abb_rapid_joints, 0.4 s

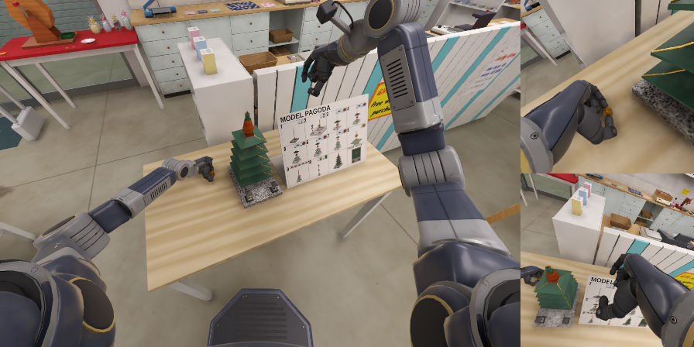R joints 22 81 -37 70 57 -92 28, 628 -119 405, -5 33 -94, 99 14 0, 30, tips 16 16 107, 16 79 107, 7 43 74, -10 40 66, -21 39 60. L joints 46 55 -91 59 56 -30 36, 632 223 -2, 5 -34 -94, -99 -15 0, 8, tips 17 -28 106, 19 -58 107, 7 -44 73, -10 -40 65, -21 -39 58. Torso joints 566. Base. Camera 110 2 680, 61 1 -79, 1 -100 0
T_ROB_R: MoveAbsJ [22.4,80.7,-36.8,70.1,56.9,-92.1,27.9], vmax, fine, tool0;
T_ROB_R: g_MoveTo 30.1;
T_ROB_R: Set_thumb [16.1,15.9,107.1];
T_ROB_R: Set_index [16.4,78.5,107.4];
T_ROB_R: Set_middle [6.7,43.5,73.7];
T_ROB_R: Set_ring [-10.0,40.5,65.8];
T_ROB_R: Set_little [-21.5,39.0,59.6];
T_ROB_L: MoveAbsJ [45.6,54.7,-91.0,58.8,56.1,-30.4,35.8], vmax, fine, tool0;
T_ROB_L: g_MoveTo 8.4;
T_ROB_L: Set_thumb [17.1,-27.5,105.6];
T_ROB_L: Set_index [18.5,-57.9,106.5];
T_ROB_L: Set_middle [6.6,-44.0,72.8];
T_ROB_L: Set_ring [-9.8,-40.2,64.8];
T_ROB_L: Set_little [-21.4,-39.3,58.2];
Set_torso [565.5];
Set_base [0.0,0.0,0.0];

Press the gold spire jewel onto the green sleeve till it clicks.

T_ROB_R: Set_thumb [15.4,15.9,106.5];
T_ROB_R: Set_index [16.4,78.6,107.3];
T_ROB_R: Set_middle [6.7,43.3,73.4];
T_ROB_R: Set_ring [-9.9,40.3,65.3];
T_ROB_R: Set_little [-20.8,39.1,59.1];
T_ROB_L: MoveAbsJ [46.3,55.4,-90.6,60.7,55.5,-32.0,36.8], vmax, fine, tool0;
T_ROB_L: g_MoveTo 0.0;
T_ROB_L: Set_thumb [18.5,-36.9,103.0];
T_ROB_L: Set_index [20.0,-48.8,103.7];
T_ROB_L: Set_middle [6.6,-44.0,68.6];
T_ROB_L: Set_ring [-9.7,-40.2,60.7];
T_ROB_L: Set_little [-20.5,-39.7,55.1];
Set_base [0.3,-0.2,0.0];
